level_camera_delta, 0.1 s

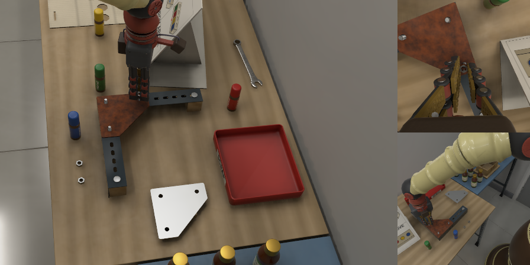R -29 999 859, 1 100 1, 9 -1 100, 12. Camera 1079, 9 80 60, 99 -11 0

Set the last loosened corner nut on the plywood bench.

R491491480500518500488
